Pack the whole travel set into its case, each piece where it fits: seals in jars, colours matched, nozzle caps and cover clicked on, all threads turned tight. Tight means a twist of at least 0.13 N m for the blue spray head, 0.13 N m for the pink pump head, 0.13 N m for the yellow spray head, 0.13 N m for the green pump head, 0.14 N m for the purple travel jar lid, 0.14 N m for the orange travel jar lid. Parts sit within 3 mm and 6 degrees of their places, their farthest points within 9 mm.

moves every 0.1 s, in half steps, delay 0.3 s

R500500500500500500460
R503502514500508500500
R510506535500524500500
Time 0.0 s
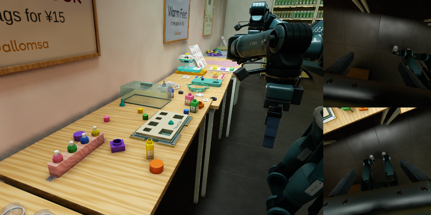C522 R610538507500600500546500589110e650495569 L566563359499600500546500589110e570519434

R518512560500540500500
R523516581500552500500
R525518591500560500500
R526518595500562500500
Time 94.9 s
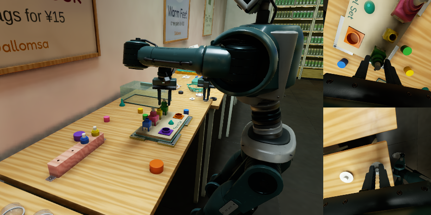C522 R573609557501600500593499462010e642526556 L506592490501600500400501502035e482523420

L500500500500390500500
L500500500500392500500
L500500500500390500500
L500500500500390500500
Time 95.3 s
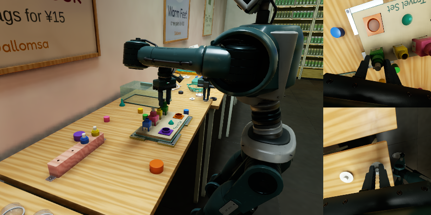C522 R573609557501600500593499462010e642526556 L507592490501600500432501427035e482523420

L500500500501390502500
L500500500501390502500
L500500500500390500500e502494504
L500500500500398500500
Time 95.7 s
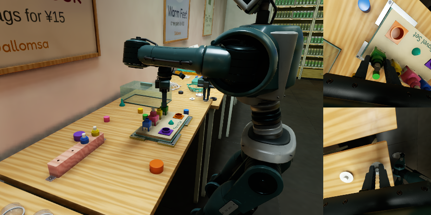C522 R573609557501600500593499462010e642526556 L506592490501600500508500400035e482522420

L500500500500436500500
hold
hold
L500500500500500500488
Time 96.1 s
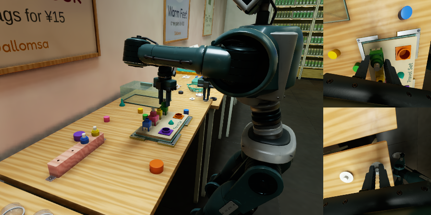C522 R573609557501600499593499462010e642526556 L506592490501600500578499438035e482521421

hold
hold
hold
L500500500500508500500
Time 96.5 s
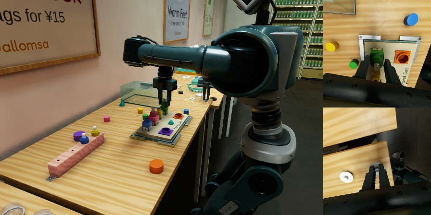C522 R573609557501600500593499462010e642526556 L506592490501600500584499446034e482521421

L500502500500546500494
L500504500500588500500
L500504500500606500500
L500504500500610500500
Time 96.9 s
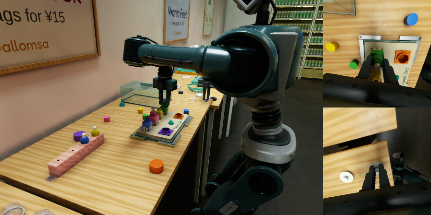C522 R573609557501600500593499462010e642526556 L506592490501600500583499444027e482521421

L500504500499610498500
L501504502499610498500
L501504502500610500500
L501504502502610499500
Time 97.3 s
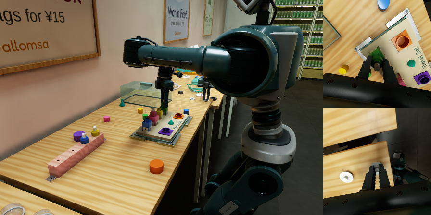C522 R573609557501600500593499462010e642526556 L506592490501600500523500403027e482522420

L501504502502612499500
L501504502500610500500
L501504502500610500500
L501504502499610498500
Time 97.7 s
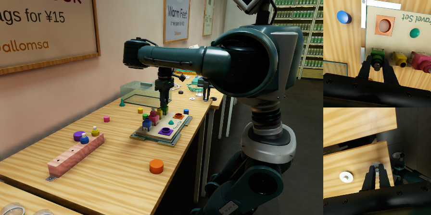C522 R573609557501600500593499462010e642526556 L506592490501600500443501418027e482523420

L501504502499610498500
L501504502501612497500
L501504502501612497500
L503504501500610500500
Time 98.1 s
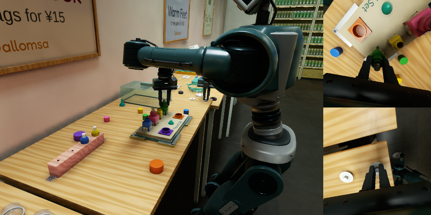C522 R573609557501600500593499462010e642526556 L506592490501600500401501487027e482524420

L504504503500610500500
L503504501499610498500
L503504501499610498500
L503504501499610498500
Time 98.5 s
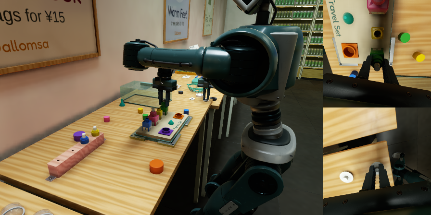C522 R573609557501600500593499462010e642526556 L506592490500600500424500565027e482524420

L503504501499610498500
L503504501499612498500
L503504501499610498500
L503504501499610498500
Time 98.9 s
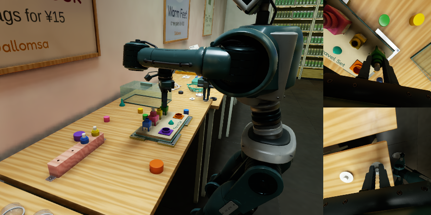C522 R573609557501600500593499462010e642526556 L506592490500600500497500600027e482525420

L502504499499610498500
L502504499500610500500
L502504499500610500500
L502504499499604498500
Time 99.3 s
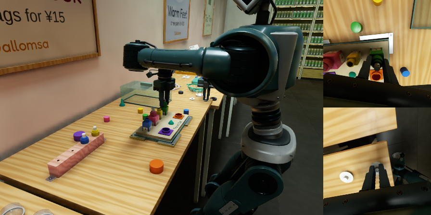C522 R573609557501600500593499462010e642526556 L506592490501600500573499569027e482525420

L500504500499564498500
L500504500500522500500
hold
hold
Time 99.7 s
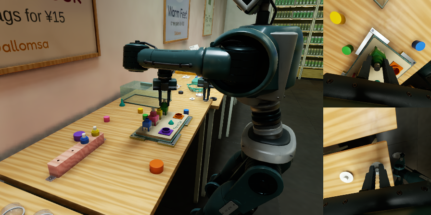C522 R573609557501600500593499462010e642526556 L506592490501600501600499495027e482525420

L500502500500500500510
L500500500500492500508
L500498500500456500500
L500498500500418500500
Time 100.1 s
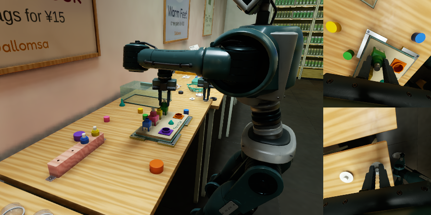C522 R573609557501600500593499462010e642526556 L506592490501600501599499485027e482525420

L500500500500402500500e498492501
L500500500500400500500
L500500500501398502500
L500500500501400502500
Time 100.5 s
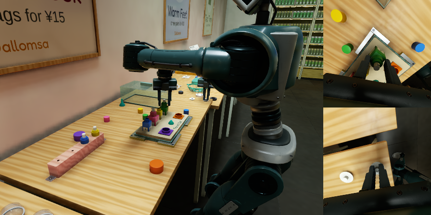C522 R573609557501600500593499462010e642526556 L506592490501600500599499517035e482525420

L501500502502398499500
L501500502502398499500
L500500500500398500500
L500500500500408500500
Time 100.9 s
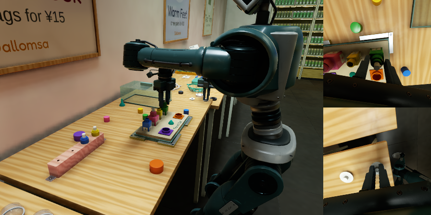C522 R573609557501600500593499462010e642526556 L506592490500600500559499581035e482524420

L502500499502440499500
hold
L500500500500498500500
L498500501500500500488
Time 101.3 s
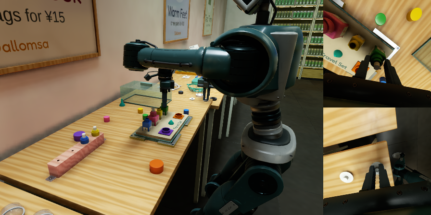C522 R573609557501600500593499462010e642526556 L506592490501600500488500599035e482525420

hold
hold
hold
L500502500500508500500
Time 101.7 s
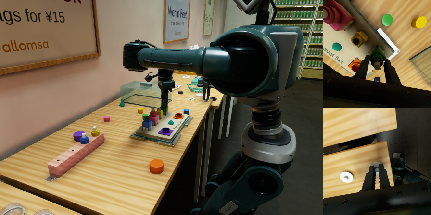C522 R573609557501600499593499462010e642526556 L506592490501600501479499598035e482525420

L500502500498542501495
L500504500498578501500
L500504500500594500500
L500504500500598500500
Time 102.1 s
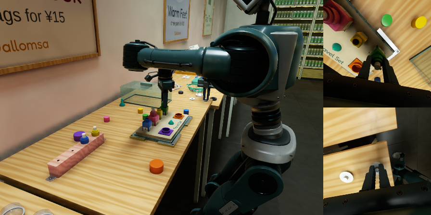C522 R573609557501600500593499462010e642526556 L506592490501600501481499598027e482525420

L501504502500600500500
L501504502500596500500
L501504502500586500500
L501504502500576500500
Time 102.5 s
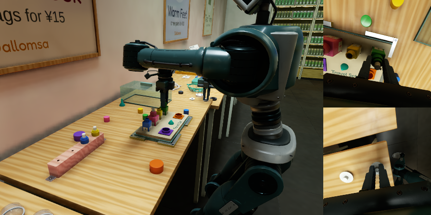C522 R573609557501600500593499462010e642526556 L506592490501600501545499589027e482525420

L501504502500572500500
L501504502500570500500
L501504502500570500500
L503504501500568500500
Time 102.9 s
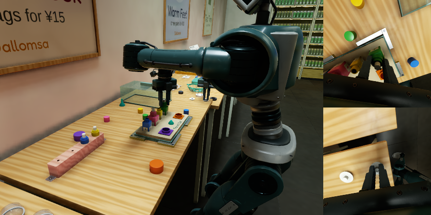C522 R573609557501600500593499462010e642526556 L506592490501600500590499543027e482525420

L503504501500544500500
L504504503500518500500
hold
hold
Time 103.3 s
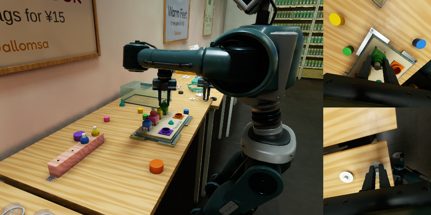C522 R573609557501600500593499462010e642526556 L506592490501600500600499494028e482525420

L500500500500500500500
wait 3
R499478498 L500500500500500500510
R495456491 L500496500500498500500
R478452469 L501478502500482500500
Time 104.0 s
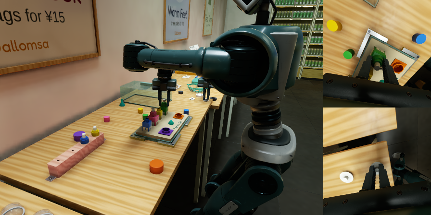C522 R573609557501600500593499462010e642526556 L506592490501600500599499487027e482525420

R463458445 L499456498502460499513
R452470428 L488438486502438499500
R447480420 L469434472501422502500
R445484416 L450458450500416500500
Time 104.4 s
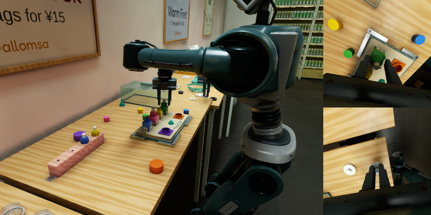C522 R571601554501600499593499462010e642526556 L506590490501600500600499493037e482524420

R444484414 L431484433500414500500
R445484416e401498520 L423498426500414500500
R445484416e397492515 L423500426500412500500
R445484416 L426500427500412500500
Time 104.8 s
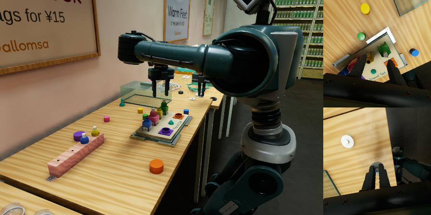C522 R560596537501600500593499462010e628527561 L500578484500600501589499546050e479518411

R447484415 L425500425498412501500
R445484416 L424500423498412501500e499490428
R445484416 L423498426501412502500
R445484416 L424498428501412502500
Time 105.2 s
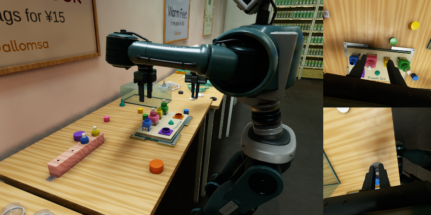C522 R548592518501600500593499462010e605526564 L483578468500600501541499591050e475517393

R447484415e393494458 L425500425500412500500
R447486415e397490449 L423500426500412500500
R449492423501500502500 L426498427498414501500
R461514441 L426498427498414501500
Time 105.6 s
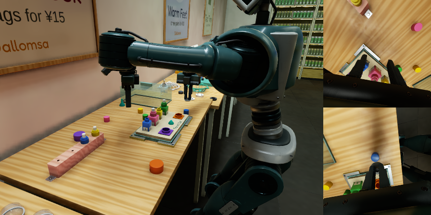C522 R535589500501600500593499462010e579526559 L466578451500600500475499597050e475516377

R475534463 L428504430501416502500
R489534483 L445522446501426502500
R497526495 L461538462499438503500
R500522500 L481538481498458501500
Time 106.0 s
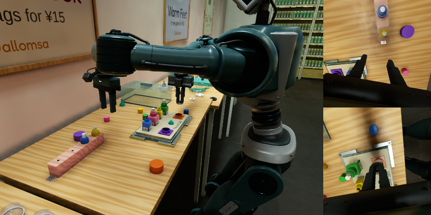C522 R524588484501600501593500462010e560526548 L449577435500600500420500560050e477517366

R501520502 L494530494500478500500
L500524500e499500503
R500502500 L500520500e499498503
L501510502e500502500
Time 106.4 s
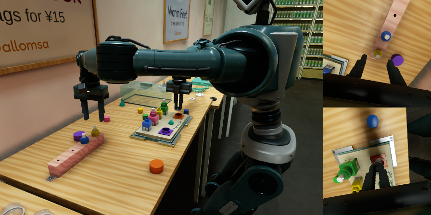C522 R523595481500600500592500462010e557530546 L440584426500600500402500517050e478520362

hold
hold
hold
R504506498 L497514504500500500490
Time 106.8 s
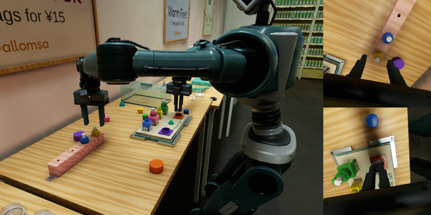C522 R523596482500600500593500462010e557530546 L440588426500600500401500514050e478521362

R507514496499500498500 L497528506
R505518497 L497534504
R502516499 L500534500
R502516499 L500532500
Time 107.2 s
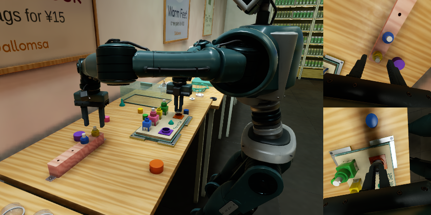C522 R524597481501600500593500462010e557531546 L440590426500600500401500514050e478521363

R500518500 L500526500500500500475
R501518502 L500516500
R501522502
R501528502
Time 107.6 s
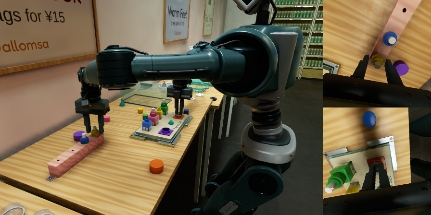C522 R524601481501600500593499462010e557533546 L439597426500600500401500514036e477524364

R501534502
R501536502 L498502501500500500495
hold
hold
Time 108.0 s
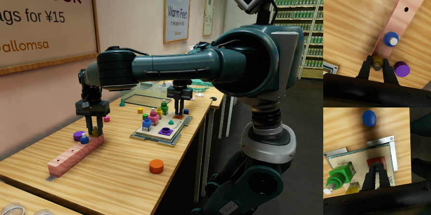C522 R524601481500600500593500462010e557533546 L440598426500600500401500514027e477525365

R501518502 L496478502500482500500
R501504502499500498510 L499452503500462500500
R501502502 L508426510500446500500
R503498501 L521418518498434501500
